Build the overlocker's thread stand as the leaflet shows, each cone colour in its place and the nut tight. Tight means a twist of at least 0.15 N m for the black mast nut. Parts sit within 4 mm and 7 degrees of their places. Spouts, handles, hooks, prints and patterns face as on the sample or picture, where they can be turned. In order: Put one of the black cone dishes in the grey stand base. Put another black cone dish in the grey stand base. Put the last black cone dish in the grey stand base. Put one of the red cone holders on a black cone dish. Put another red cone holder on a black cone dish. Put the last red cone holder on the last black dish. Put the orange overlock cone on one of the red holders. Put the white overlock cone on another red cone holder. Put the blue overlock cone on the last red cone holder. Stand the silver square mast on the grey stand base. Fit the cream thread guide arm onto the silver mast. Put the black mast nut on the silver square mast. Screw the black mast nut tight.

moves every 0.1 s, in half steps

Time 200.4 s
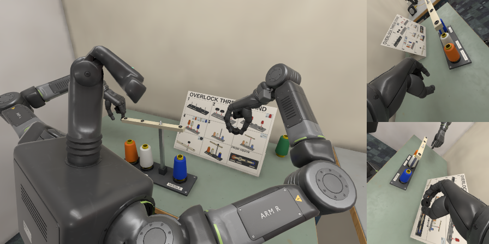C528 R546586398500600500416500554020t515528624i524563625m506564625r490543556l478542551e568576321 L424606457500600500402500518017t515475624i515430626m506457574r491460566l479461559e343577418

R410480498500460500500
R413478501500460500500 L501498498
R413478503499460502500
R411478507499460502500e470484553
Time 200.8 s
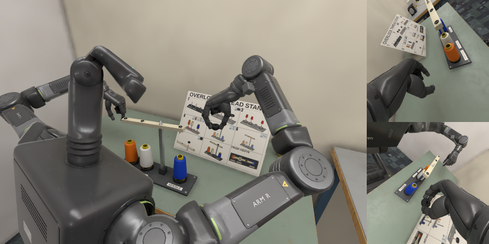C528 R527582399500600500404500528020t515528624i524563625m506564625r490543556l478542551e564574330 L424606458500600500402500518017t515475624i515430626m506457574r491460566l479461559e343577419

R413478509499460502500
R412476511502460501500
R412478513502460501500
R412480513500460500500e450472557
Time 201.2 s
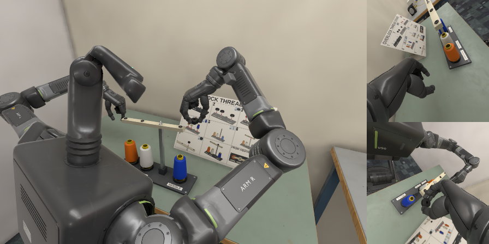C528 R509578402500600500400500500020t515528624i524563625m506564625r490543556l478542551e556571343 L424606458500600500402500518017t515475624i515430626m506457574r491460566l479461559e343577419

R413480514499462502500e444458555
R413482514500460500500e440456548
R413482514500462500500e434462548
R416488512500462500500e428472552
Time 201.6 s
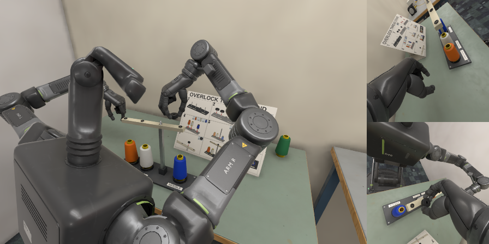C528 R491575406500600500404500473020t515528624i524563625m506564625r490543556l478542551e544562353 L424606457500600500402500518017t515475624i515430626m506457574r491460566l479461559e343577419

R427490510502468501500e435476544
R448498506502476501500e453480527
R470500503500486500500e468478515
R485504501500492500500e481486506
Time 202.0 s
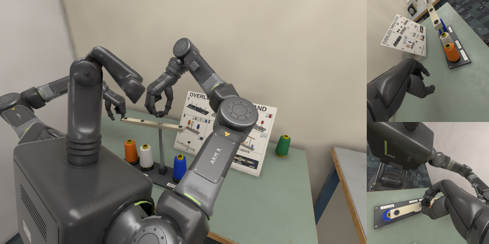C528 R481574407500600499409500458020t515528624i524563625m506564625r490543556l478542551e534558359 L424607457500600500402500518017t515475624i515430626m506457574r491460566l479461559e343578419

R492502499e491490501
R495502496502498501500e496490499
Re499494497
hold
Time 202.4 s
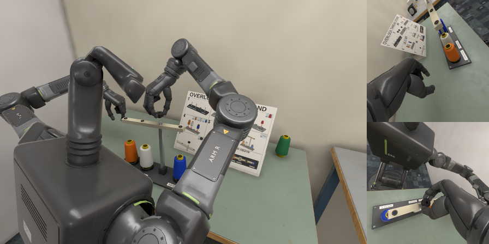C528 R480575407500600500410500456020t515528624i524563625m506564625r490543556l478542551e533556358 L424606457500600500402500518017t515475624i515430626m506457574r491460566l479461559e343577419

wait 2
R501498498
hold
R503506499
R505514497e502498501
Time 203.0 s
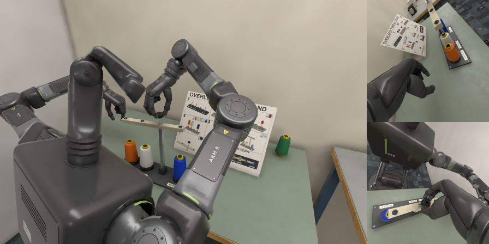C528 R481576408500600500410500456020t515528624i524563625m506564625r490543556l478542551e533556358 L424606457500600500402500518017t515475624i515430626m506457574r491460566l479461559e343577419

R505516497e503494499
R501512496500500500500t501513497i498492498e503494497
R499514496e503498499
R501512498e497492497
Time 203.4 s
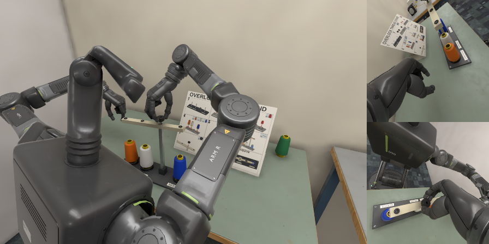C528 R481580408500600500410500456020t515528624i523563625m506564625r490543556l478542551e534555357 L424606457500600500402500518017t515475624i515430626m506457574r491460566l479461559e343577419

R501510498
R499510496
hold
R501502496
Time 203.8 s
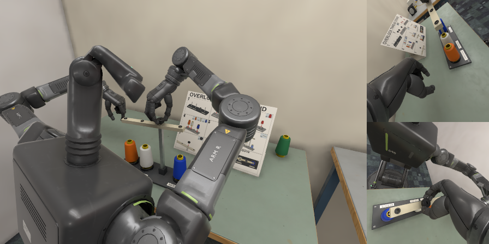C528 R481581408500600500410500456020t515528624i523562625m506564625r490543556l478542551e535555357 L424606457500600500402500518017t515475624i515430626m506457574r491460566l479461559e343577419

hold
R501500498
hold
R501500498500520500500t501516495i499491497
R501500496500560500500t501517495e542488461
R501500496500592500500t502517495m500494498
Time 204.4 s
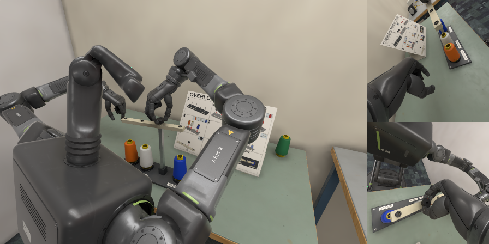C528 R481582408500600500404500473020t513528624i524562625m506564625r490543556l478542551e539554353 L424607458501600500402501518017t515475624i515430626m506457574r491460566l479461559e343577419

R502498494502602501500e556460419
R499500496502604501500
R499500497502606501500e520432414
R497498497500604500500e492414415
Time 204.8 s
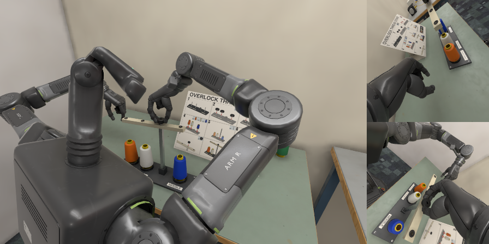C528 R481582408500600500410500544020t513528624i524562625m506564625r490543556l478542551e547544337 L424606457500600500402500518017t515475624i515430626m506457574r491460566l479461559e343577419

R497498497500602500500
R499500497502604501500t505517496e430388424
R499500496502602501500
R501498496502602501500e378398447
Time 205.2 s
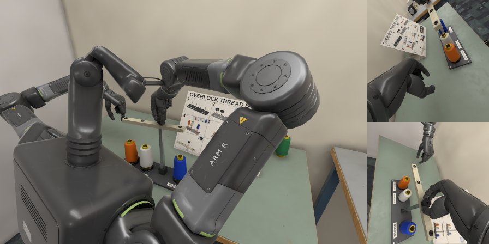C528 R481581408500600500461500592020t514528624i524562625m506564625r490543556l478542551e535523321 L424606457500600500402500518017t515475624i515430626m506457574r491460566l479461559e343577419

R501500498500602500500e392432475
R501500498500602500500e420466507
R501500498500602500500e443490534
R500500500502586501500t502509498i499495499m500496499e460502544
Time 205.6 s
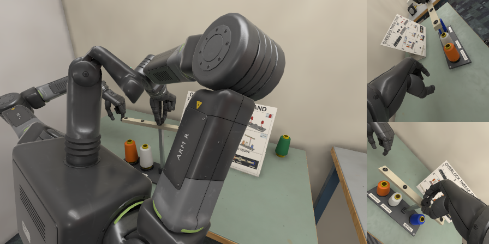C528 R481581408500600500531500595020t514528625i524562625m506564625r490543556l478542551e518514320 L424607457500600500402500518017t515475624i515430626m506457574r491460566l479461559e343578419

R498500499502546501500t500501500i500499500m500499500e487508534
Rt500499500i500501500m500501500
Rt500499500i500502500m500502500e514510515
R499500496498480499500t500499500i500502500m500502500e550528521
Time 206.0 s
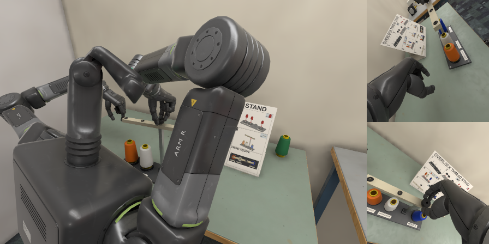C528 R481582408500600501549499587024t514526625i524564626m506566625r490543556l478542551e517515324 L424606457500600500402500518017t515475624i515430626m506457574r491460566l479461559e343578419

R499498496498442499500t500498500i500503500m500503500
R501498496499410502500t501494500i500507500m500507500r500499502l500499502e609560502
R503496497499398502500t501496500m500506500r500498506l501497503
R501498496500398500500m500503500r500499504l500498505
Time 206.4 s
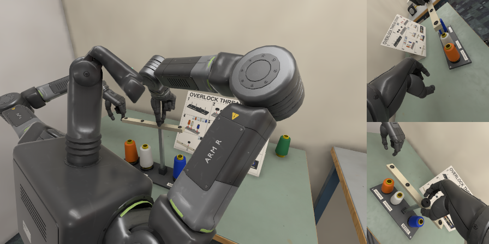C528 R481582407500600500498500600035t515522625i524570626m506572625r490542558l478540553e537526326 L424606457500600500402500518017t515475624i515430626m506457574r491460566l479461559e343578419

R501498498500398500500r500497504l500499503
R501498498500398500500r500498504l500500502e562600543
R503498499502398501500l501500502
R501498498502398501500e517590564
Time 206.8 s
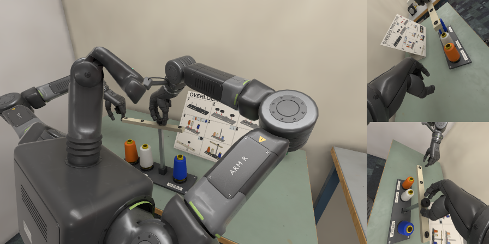C528 R481582408500600500433500574036t515522625i524572626m506572625r490540564l478539557e551547334 L424607458500600500402500518017t515475624i515430626m506457574r491460566l479461559e343578419

R499498497500398500500r500500502l500500502
R499498497500396500500l500500502e473562575
R499500497500396500500r500501501
R501498498500396500500r500501501e440532575
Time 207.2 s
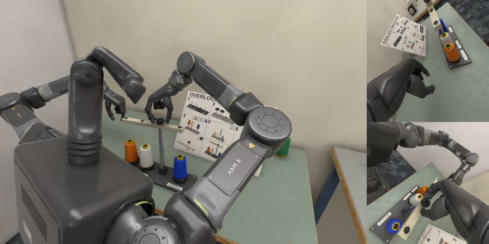C528 R481582408500600500401500511036t515522625i524572626m506572625r490540566l478539559e547560349 L424607457500600500402500518017t515475624i515430626m506457574r491460566l479461559e343578419

R501498496501396498500e428512567
R499498496503416499500t500507500i499494500m500495500e434486548
R499498496501454498500e459480522
Rt500506500i500494500m500495500
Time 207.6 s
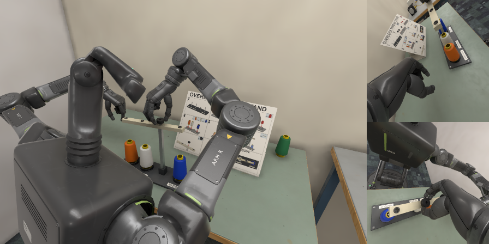C528 R481582408500600500410500456027t515526625i524567626m506569625r490540566l478539559e535560359 L424607458500600500402500518017t515475624i515430626m506457574r491460566l479461559e343578419

Rt500501500i500494500m500495500e494488498
Ri500499500m500495500
Rm500495499
Rt501505499i500496499m500499499
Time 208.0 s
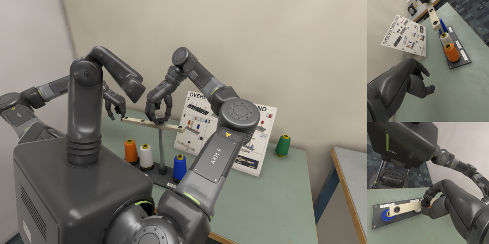C528 R481582408500600500410500456024t514526625i524565626m506564626r490540566l478539559e535558358 L424606457500600500402500518017t515475624i515430626m506457574r491460566l479461559e343577419

R501498498500506500500t501511497i499493498m500497498r500500498l500500499
R501498498500538500500m500497499r500500497l501500497
R501498498502574501500t501512497i499494498m500496498e554486450
R501498496502596501500t502513497i499493498m500495498r500500497l501501497
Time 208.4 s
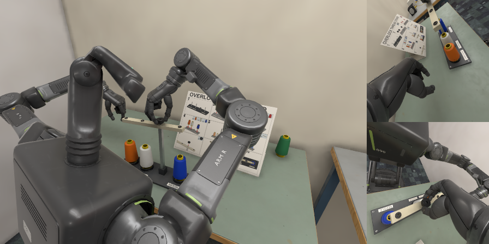C528 R481582408500600500402500480021t514528624i524563625m506564625r490540564l479539557e541557354 L424607458501600500402501518017t515475624i515430626m506457574r491460566l479461559e343577419

R501498496502604501500t503514496i499492498m500494498r500500497e555462423
R499498497500606500500t503516496i499491498m500493498r500500497l500500498
R498498499500604500500t503518495i498490497m499492497r500500497l500500498e517430421
R499498497502602501500l500500498
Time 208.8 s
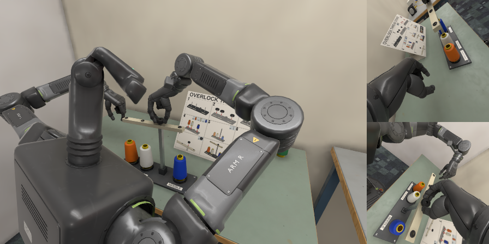C528 R481582408501600499413501550020t514528624i524563626m506564625r490540560l479540554e549547338 L424606457500600500402500518017t515475624i515430626m506457574r491460566l479461559e343577419

R501498496503604499500r500501497l500501498e468398424
R501498496502602501500l500501498
R501498498500602500500e409390443
R499498497500602500500r499501499l500501499e402408464
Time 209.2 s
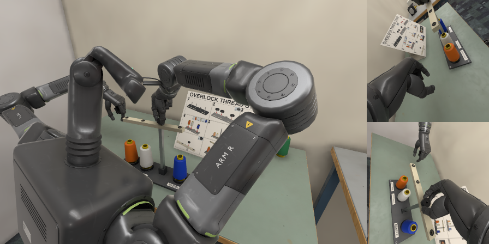C528 R481582408500600499468501595020t514528624i524563625m506563625r491541557l479541552e538527324 L424606457500600500402500518017t515475624i515430626m506457574r491460566l479461559e343578419

R499498496500602500500e418442494
R501498496500600500500e444480528
R501498498501600498500t503516496i499492498m500494498r500501499e455500553
R501498498503570499500t501507498i499497499m500497499e475510551
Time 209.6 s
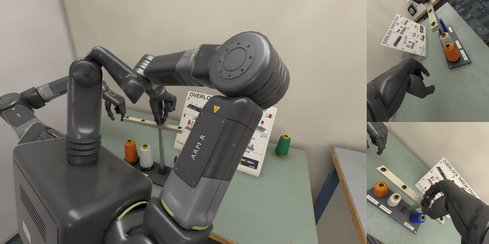C528 R481582408501600499537501593020t514528624i524563626m506563625r490542556l478542551e525520327 L424607457500600500402500518017t515475624i515430626m506457574r491460566l479461559e343578419

Rt500499500i500501500m500501500r500499500e496514532
Rt500499500i500501500m500501500r500499501
R499498496499496502500t500499500i500502500m500502500e516518516
R499498497497466501500t500498500i500502500m500502500e556546521
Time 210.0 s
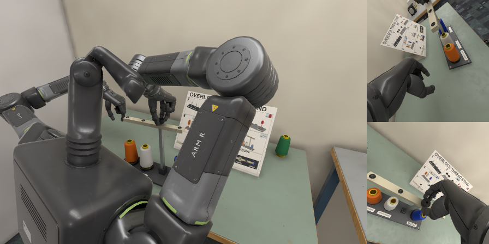C528 R481582408501600500549500587024t514526625i524565626m506565625r490541557l478542551e526522331 L424606457500600500402500518017t515475624i515430626m506457574r491460566l479461559e343578419

R499500497498428499500t500496500i500505500m500504500l500500501
R503500497500406500500t501495500i500506500m500506500r500500503l500500503
R501496496501398503500t501497500r500499503l500499503
R499498496499398502500l501498505
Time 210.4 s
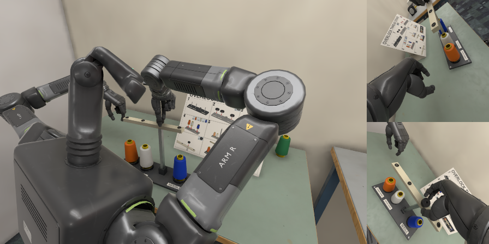C528 R481582408500600499493501600035t514522625i524571626m506571625r490541559l478541554e544537333 L424606457500600500402500518017t515475624i515430626m506457574r491460566l479461559e343578419

R501498498500396500500r500499505l501498504
R501498498502396501500l500500503e534588537
R501498498502396501500r500500504l500500502
R501498498502396501500m501500500e495568555
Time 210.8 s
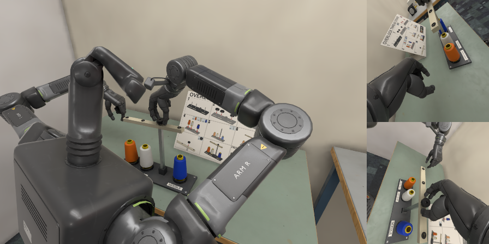C528 R481582408501600500428500570036t514522624i524572626m506572625r490540564l478540558e552555339 L424606458500600500402500518017t515475624i515430626m506457574r491460566l479461559e343578419

R501500496500396500500r500500502e475552563
R501498496500398500500l501500501
R499498497500398500500e445530570
R499498497500398500500
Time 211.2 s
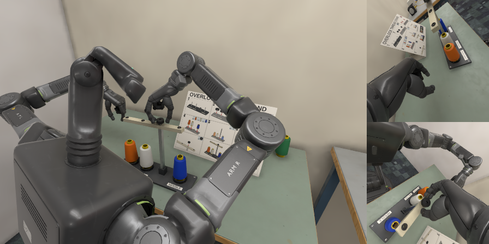C528 R481582408500600500400500505036t514522624i524572626m507572625r490540566l479540559e545564352 L424606458500600500402500518017t515475624i515430626m506457574r491460566l479461559e343577419

R499498497500400500500t501502500i500497500m500499500e423494561
R501498498500432500500t501506500i500494500m500495500e445478533
R501496496503470499500i500494500
Rt500505500i500493500m500495500e493488502
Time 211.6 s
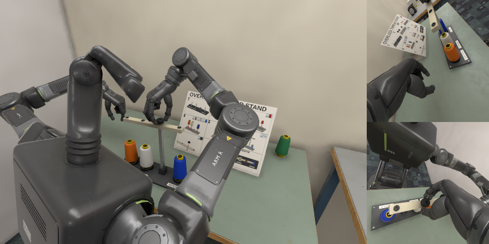C528 R481582408500600500410500457027t515526625i524566626m507568625r490540566l479540559e535562360 L424606458501600500402500518017t515475624i515430626m506457574r491460566l479461559e343577419

R501500496500500500500t499500500i500493500m500495500
Rt500499500i500499499m500495500
R499500497m500495500
Rm500495500
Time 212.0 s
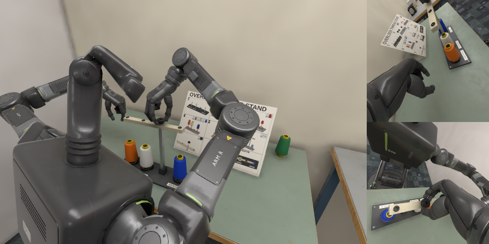C528 R481582408500600500410499457024t515525625i524564625m507563625r490540566l479540559e535562360 L424606457500600500402500518017t515475624i515430626m506457574r491460566l479461559e343577419

R501498498501516498500t501507498i499495499m499498499r500500499
R501498498501552498500t501514497i499492499m499497498r500500497l500500498e538490466
R501498498500586500500t501513497
R501496496500602500500t502513497i499493498m500495498r500500497l500500497e565476429
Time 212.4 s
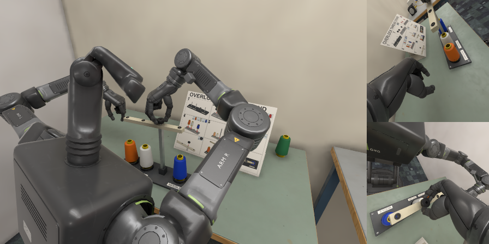C528 R481582408501600499401501487021t514527624i524563626m506562625r490540564l479540558e542560354 L424607458500600500402500518017t515475624i515430626m506457574r491460566l479461559e343578419

R501498498500604500500t503514497i498492498r500500497
R501498498502606501500t503516496i498491497m500494497r500500497l501500498e538446424
R498496499502606501500t504517495i498490497m500493497r500500497l501501498
R499496497502604501500r500500497l500501498e495410427
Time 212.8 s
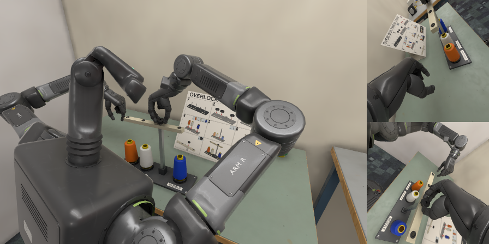C528 R481582408501600499418501558020t514527624i524563626m506562625r490540561l479540555e550550338 L424606457501600500402501518017t515475624i515430626m506457574r491460566l479461559e343577419

R501498498502602501500l500500498
R503496497500602500500t503515496i498491497m500495498r500501497l500500498
R501496496500604500500t503517496i498490497m500494498l500501498
R501498496500606500500t503513497i498492497m500496498e427426486
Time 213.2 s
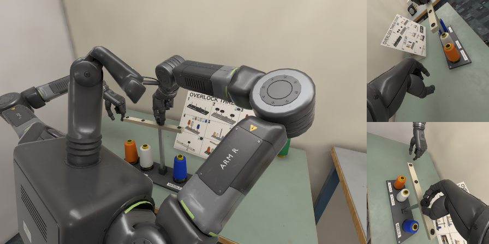C528 R481582408500600499476501597020t514527624i524563626m506562625r490540557l479541552e541531327 L424606457500600500402500518017t515475624i515430626m506457574r491460566l479461559e343578419

R501498496500604500500i498491497r499501499l500501499e442466523
R503498499500606500500t504515496i498490497m499494498r499502499e455498555
R503498499500588500500t502509498i499494499m500496499r500501500e457504555
R501496498500550500500t500502500i500499500m500499500r501499500
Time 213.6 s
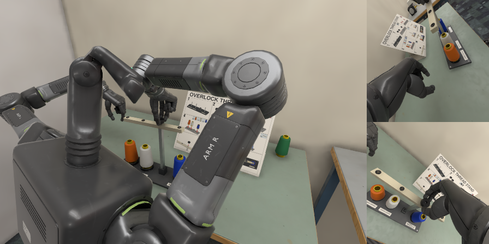C528 R481582408499600499544501590021t514527624i524563626m506561625r490542556l478542551e531527334 L424607458500600500402500518017t515475624i515430626m506457574r491460566l479461559e343578419

Rt500499500i500501500m500501500
Rt500499500i500502500m500502500r500499500
R499498496500484500500t500499500i500502500m500502500
R499498496500446500500t500498500i500502500m500503500
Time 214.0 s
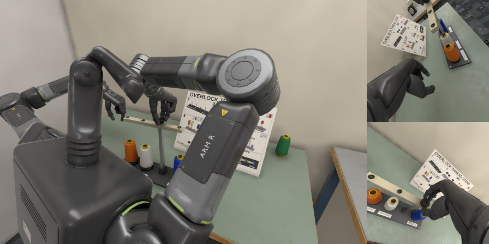C528 R481582408499600499548501588025t514525625i524565626m506564625r491541557l478542551e531527334 L424606457500600500402500518017t515475624i515430626m506457574r491460566l479461559e343578419

R499498496500414500500t501495500i500507500m500507500r500499502l500499501
R501500496500400500500t501497500m500507500r500501505l501498505
R501498496502396501500r500500505l500499503
R499498496501396503500l500499502e558586515
